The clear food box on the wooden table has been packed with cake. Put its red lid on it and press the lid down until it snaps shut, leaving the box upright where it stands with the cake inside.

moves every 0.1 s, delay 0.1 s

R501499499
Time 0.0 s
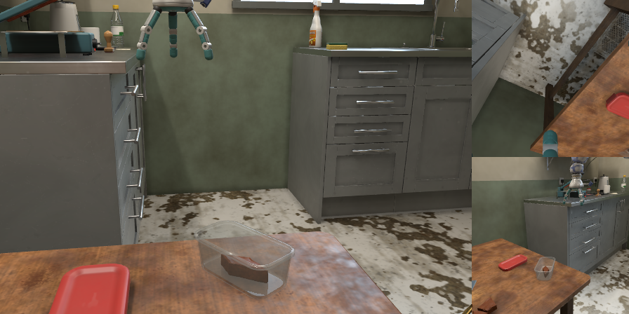C515 R467508493500600500517500401142t500418647i571541647m429541647e529434517

R501498491499503500500
R499497478497506499500
R497496461494512498500
R495496446491516497500
R494497436490520496500
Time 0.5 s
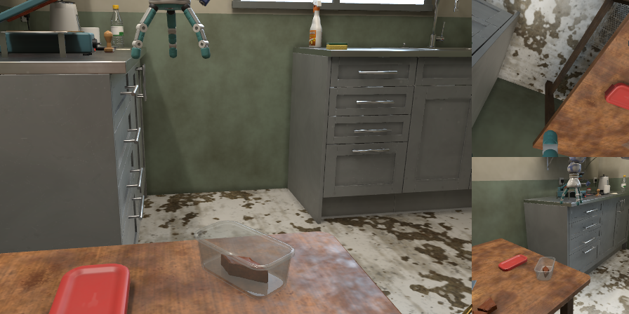C515 R466507485501600496509496400142t500418647i571541647m429541647e527435514

R493498433489521496500
R493498432489522496500
R492497433489522496500
R492497433488523495500
R492498433488522495500
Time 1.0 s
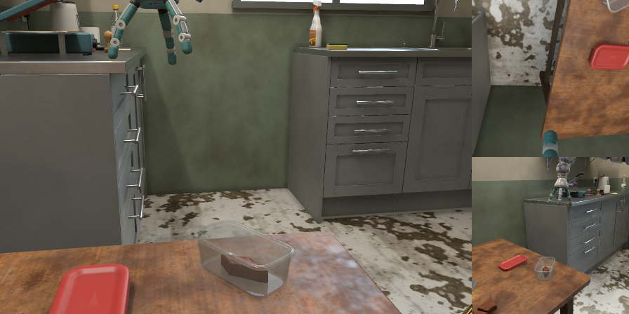C515 R463506458504598480478481404142t500418647i571541647m429541647e521438501

R492498433488522495500
R491498433489522495500e492493467
R491498433489523495500e494490467
R492497433488522496500e496493467
R492496433488522496500e498497467
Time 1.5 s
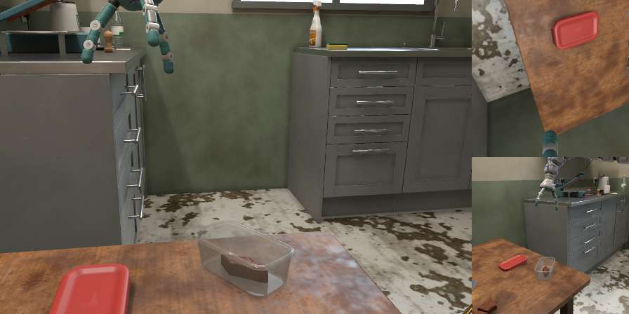C515 R459506427502592462444469423142t500418647i571541647m429541647e516437485

R492497433488522496500e500496466
R492497434488523496500e501496464
R493497434488523496500
R493498436488522496500
R494497437489522497500e506515466
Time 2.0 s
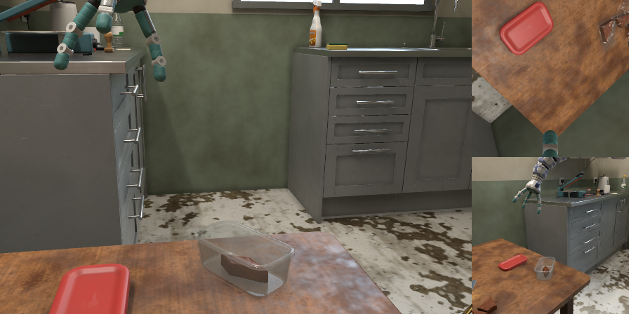C515 R456505399495585447421464450142t500418647i571541647m429541647e517435470

R494498439489521497500e507519468
R495498442489520497500
R496498446489519498500
R496497452490517499500
R498498461492514499500
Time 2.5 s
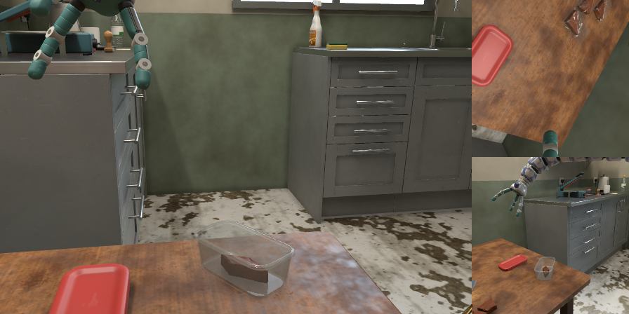C515 R453504375483577438409463479142t500418647i571541647m429541647e520439456

R499499470494511499500
R499498478496508500500
R500499488
hold
hold
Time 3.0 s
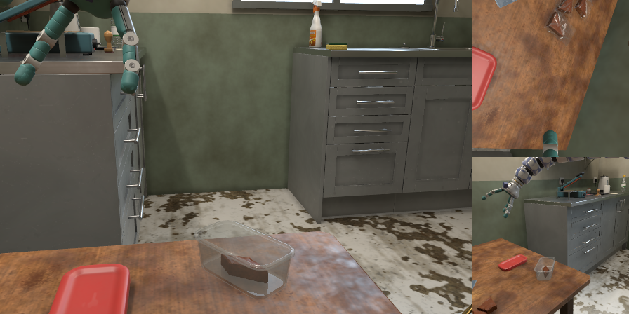C515 R453504367477573436407464491142t500418647i571541647m429541647e522439450

Re499535507
hold
hold
hold
hold
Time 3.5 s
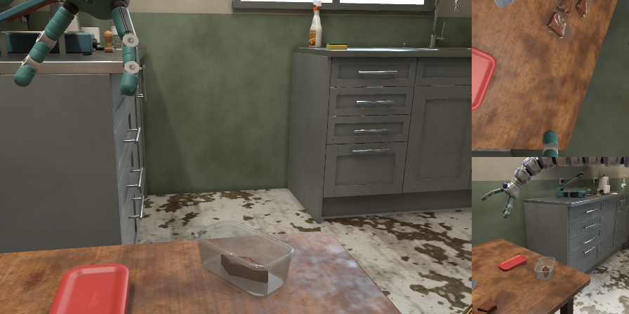C515 R452504367477573436407463491142t500418647i571541647m429541647e522446452

hold
R501500499
hold
R502500499
R502503500
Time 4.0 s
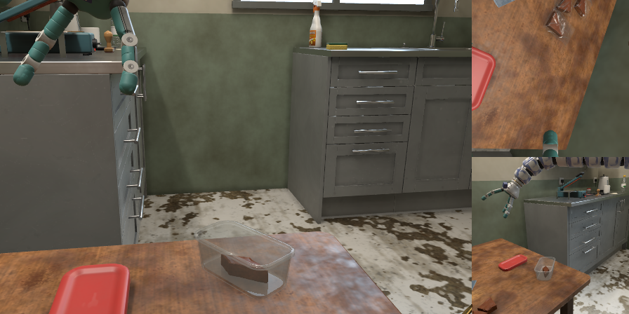C515 R452504367477573436407463491142t500418647i571541647m429541647e522447452

R501508500e499511500
R501514500e499518500
R501520499e500524499
R501525499e500528499
R501530499e499533499
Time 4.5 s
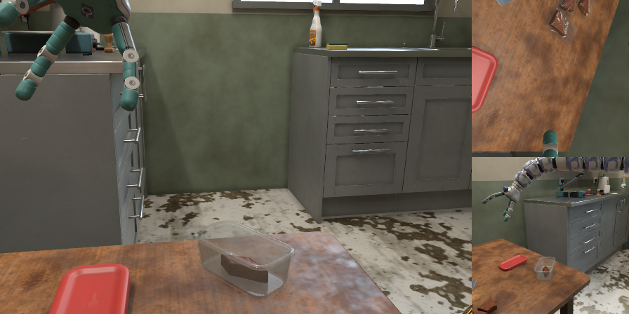C515 R452511367477573436407463491142t500418647i571541647m429541647e522454452

R501534500e500535499
R501532500e499533500
R501531500e499532500
R501526500e500528499
R501526500e499529500
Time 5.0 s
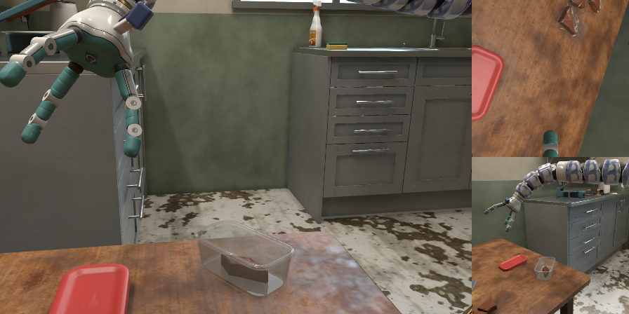C515 R452524367477573436407463491142t500418647i571541647m429541647e522467452

R501526499e499529500
R501528499e499531500
R501528499e499531499
R501525500e499527500
R501525500e499527500
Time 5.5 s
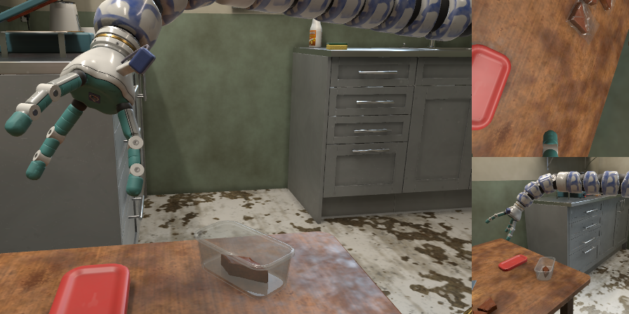C515 R453536367477573436407463491142t500418647i571541647m429541647e522479452

R501525500e499528500
R502524500e500526500
R502525499e500527499
R501527500e499529500
R501526499e499529499
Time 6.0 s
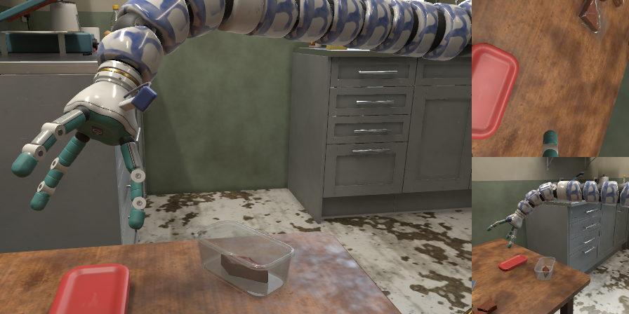C515 R453546367477573436407463491142t500418647i571541647m429541647e522490452

R501526499e500527499
R501525499e500527499
R501527500e500529499
R501527500e500530500
R501525500e499529501
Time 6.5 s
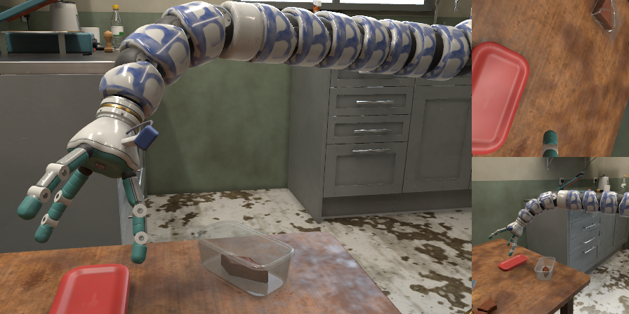C515 R453558367477573436407463491142t500418647i571541647m429541647e522501452

R501520500e499523501
R501514500e500517499
Re499510500
hold
hold
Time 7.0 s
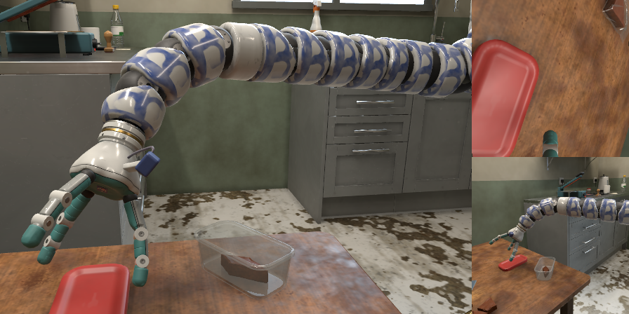C515 R452563367477573436407463491142t500418647i571541647m429541647e522507452

hold
hold
R501500499
hold
R500503501
R497510506501500499500
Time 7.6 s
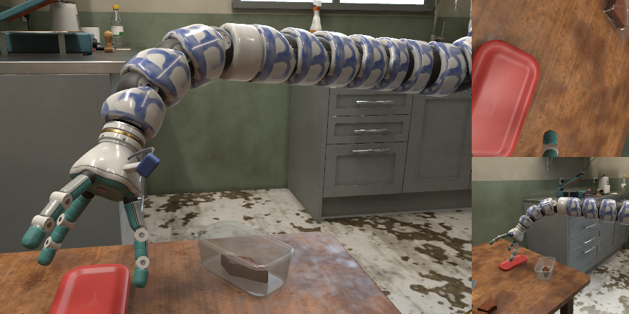C515 R453564367477573436407463491142t500418647i571541647m429541647e522507452

R494517510503500498500
R493521511504500497500
R494522510504500497500
R495522509504500498500
R497523507
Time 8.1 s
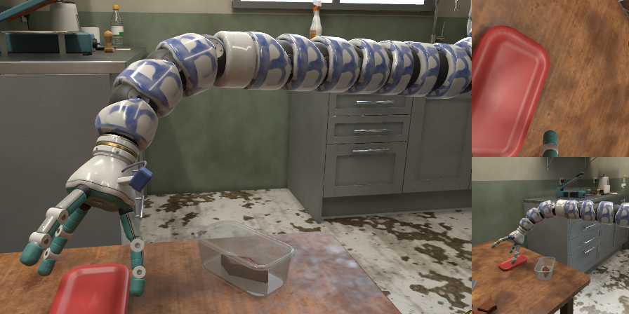C515 R450570370479576438406466490142t500418647i571541647m429541647e521510450

R499522505
R501521503
R501518502e505514491
R501512501e505509491
Re504506493
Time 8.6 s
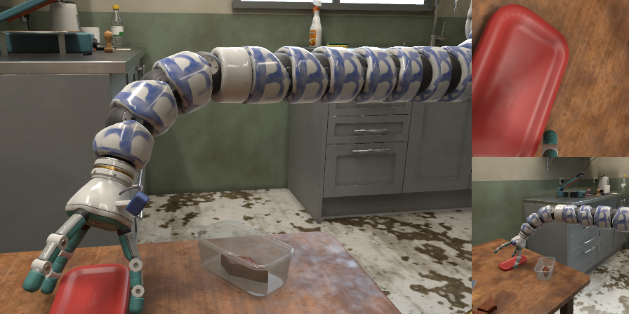C515 R449579372480577440406467489142t500418647i571541647m429541647e521516447

R502501501e501502497
Re500501499
R501501500e500500499
Re500501499
Re500502499
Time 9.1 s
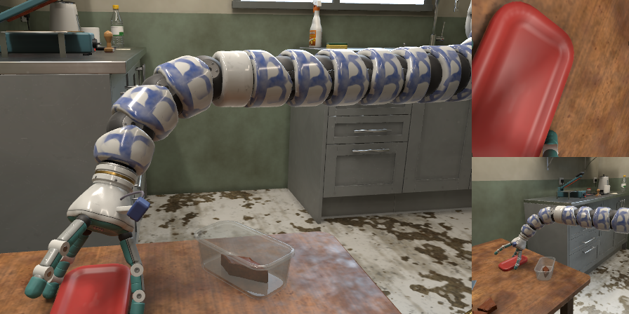C515 R449581372480578440406468489142t500419647i571541647m429541647e522517445

R501500499t500498499e500504501
Re501504501
R502499500500500500500t500499500i499500500m501500500
R502499500t500512500i490494500m510494500
hold
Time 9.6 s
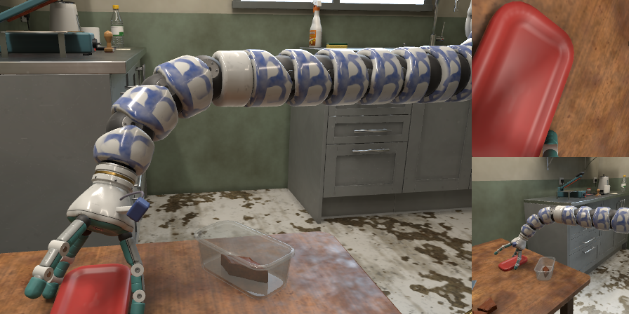C515 R449581372481578440406468489142t500419647i570541647m430541647e522516445

R501500500i491495500m509494500
Rt500502500i491495499m509495499
Rt500498501i498499501m503498501
Rt500504502i493496502m507495502
Rt500511503i490494503m510493503
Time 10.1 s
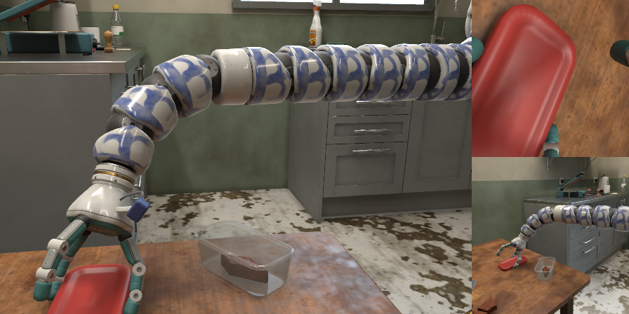C515 R449581372480578440406468489122t500427647i557533647m441535647e521515446

hold
Rt500515501i488493500m512490501
Rt500514500i491495499m511489500
R502500500t500514500m511487500
R502501500i497498499m511486500
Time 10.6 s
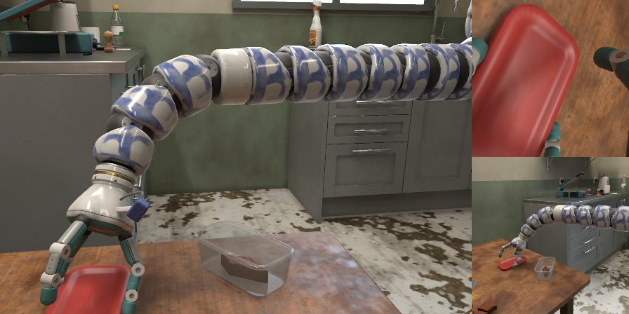C515 R449581372480578440406468489106t500432648i543525649m445535647e521515446

Rt500510501i501501500m508487501
Rt501507500i506503499m504489501e500505499
Rt501504500i509505499m501491501e500505500
R502501500t501503500i509505499m500493501e499501499
Rt501502501i508505500m500495501e499498500
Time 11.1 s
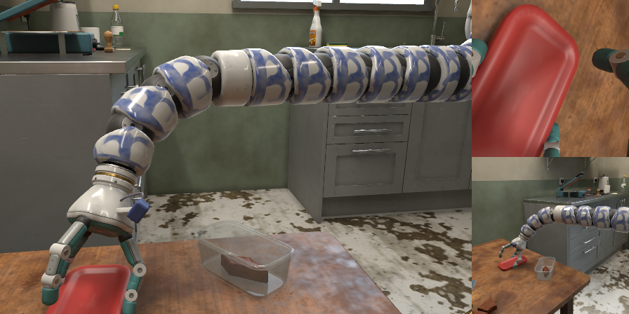C515 R449581372480578440406468489110t500431647i547527648m444534647e521516445

R502501500i506504500m500496501e499498500
Rt500502500m500497500e499501500
Rt500507501i498498500m505493501e499502500
Rt500511501i491495500m510489501e500503500
Rt500514501i488493500m513487501e500503501
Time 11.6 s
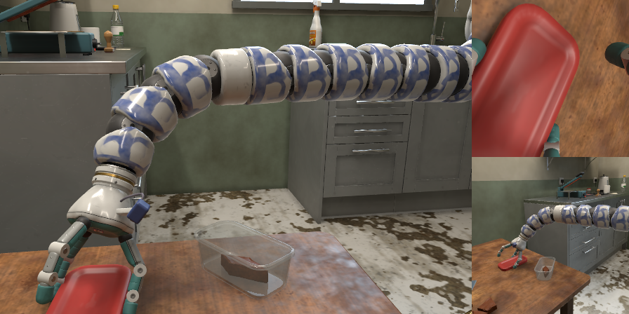C515 R449582373480578440406468489115t500431647i553530648m444535647e521515445

Ri490494500m511486501e500503501
Rt501518500i490494499m514484500e500503501
R501499499500501501500t501513501i497498500m509485501e501502500
Rt501510501i503502500m506487501e501502501
R501499500t501508501i507504500m504490501
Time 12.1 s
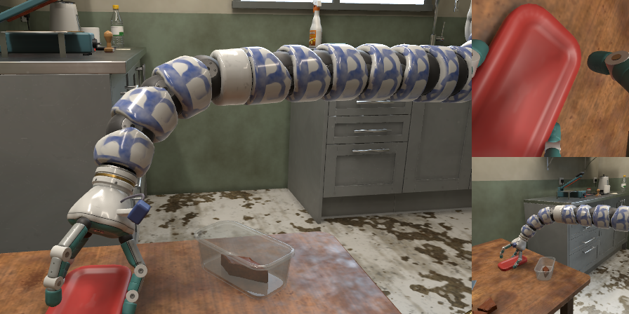C515 R449582372480578441406468489102t500432646i539523647m446534646e521515445

Rt501507501i508505500m504492501
Rt500506501i507504500m504494501
Ri505503500m504495501
R503499501t500505500i504502499m503496500e503509498
R503495501i503502499
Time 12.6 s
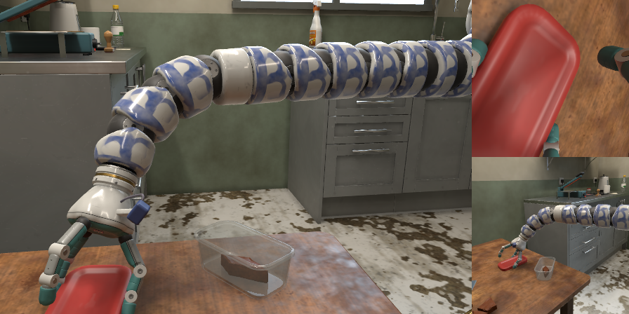C515 R449582372479578441406467490111t500431646i549528648m444534646e522515446

R503488500t500504500
R500478500i502501500m503495501e500484499
R502470499e499470499
R501465500e498462500
R502465500t500507501i497498500m506493501e499465500
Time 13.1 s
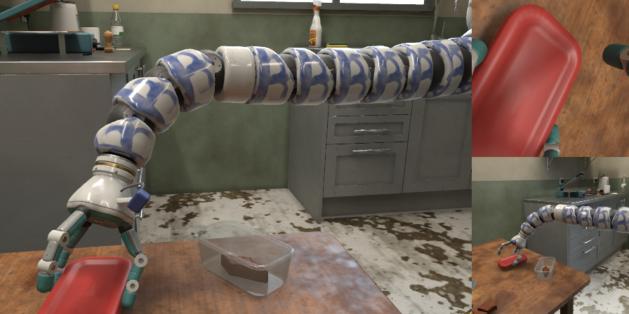C515 R449575373480578441406467489114t500432646i552530647m443534646e523512445

R502467501t500511501i493496500m511490501e499466501
R501468501500500500500t500513501i490494500m514489501e499466501
R501470500t500511501i493496500m512489501e499467500
R501474500t500510501i498499500m509490502e499471500
R502476500t500507501i503502500m506490502e499473500
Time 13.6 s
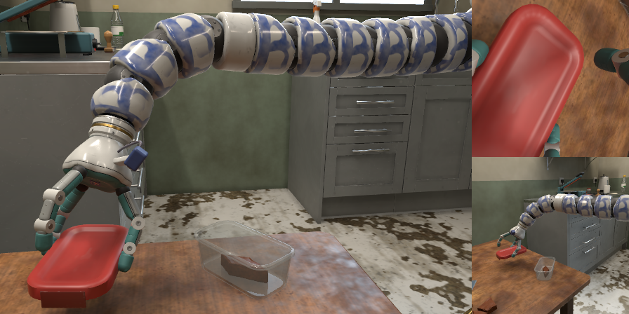C515 R449562373480578441406468489105t500433646i544525647m445534645e523500445

R502477500m505491501e499471500
R502481500t500506501i505503500m504492501e498468500
R502488500t500505501i505503500m504495501e498477499
Rm503496501e498487499
Rt500505501i503502500
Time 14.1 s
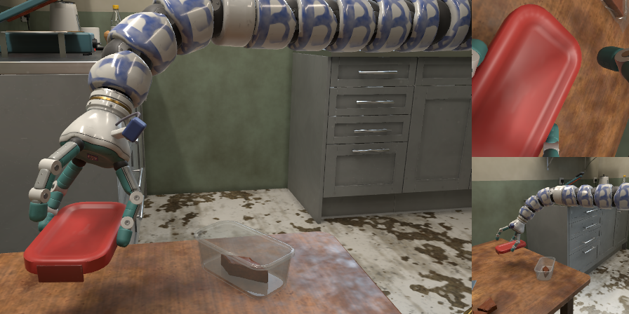C515 R449555373480578441406468489111t500431646i549528647m444533646e522491445

Ri502501500
Ri502501500
Ri500500499m504495501
Rt500509501i496497500m508493501
R504498501500498500500t500513501i491495500m513490501
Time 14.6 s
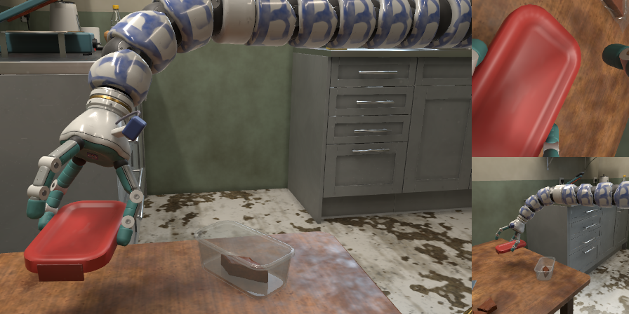C515 R449555373480578441406468489113t500431646i551530647m443534646e522490445

R510499504500495499500t500513501i491495501m513489501
R519500508499490498500t500510500i496498500m510490501
R530502513498485497500t500507500i502501500m506490501
R537504516497482497500t500506501i505503500m504491501
R543503518497480497500t500505501i506503500m503493501
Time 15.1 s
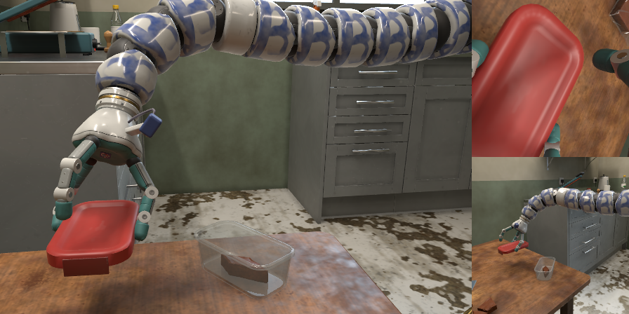C515 R457555376490577437408469477107t500432646i546526647m445534646e524501451

R549505520498480496500t500505501i505503500m503494501
R554504523498479495500i504502500m503496501
R558505524498479495500t500505501
R558503525498478495500t500504501i502501500
R558505525498478494500
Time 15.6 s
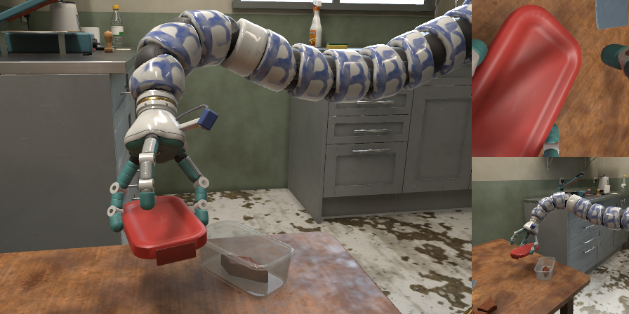C515 R479557386512576436416473453113t500431646i551529647m443534646e528517463

R554504523499479494500t500507501i498499500m506494501
R547505520499482495500t500512501i493496500m511491501
R534507514500487495500t500515501i488493500m516488501
R520506508500492497500t500515501
R513502504500494498500t500511501i496498500m511488501
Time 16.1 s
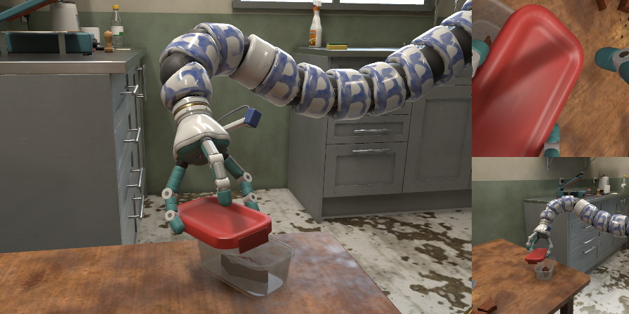C515 R496560394530574440427477436103t500433647i542524647m446535646e530523469

R510498503t500508501i503502500m506488501
R509496503500497499500t500506500i507504500m504490501
R508498502500497499500t501506500i507504500m503492501
R508498502t500505501i506504500m503494501e507487497
R509497503500497500500t500505501i505503500m503496501e510485496
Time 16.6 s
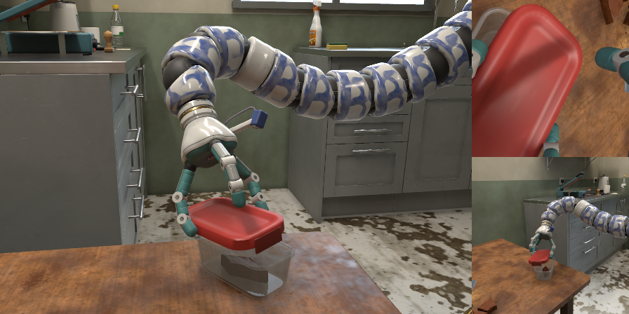C515 R500560395534573441430478433109t500432646i548527647m444533646e530523470

R512496504500496500500t500504501e517477490
R513496505500496500500i503502499e522471484
R511496503m503496500e501495511
Rt500506501i499500500m504495501e496503514
R505497501t500509501i495497500m508493501e490510518
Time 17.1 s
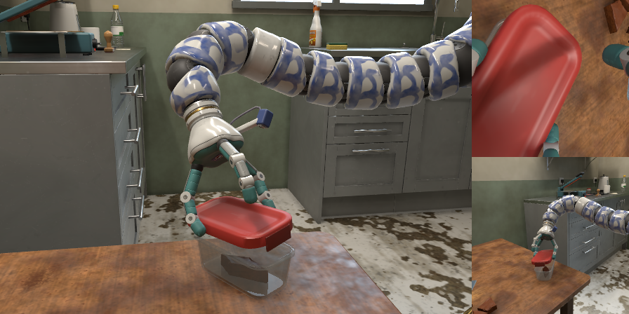C515 R503560397536573442432478430113t500432646i552530647m444534646e535517468

Rt500511500i494496500m510491501e485517522
Rt500511501i494496500m511490501e484519523
R502500500t500508500i498498500m509490501e483519524
Rt500507501i500500501m507490501e509479482
Ri501501500e514463470
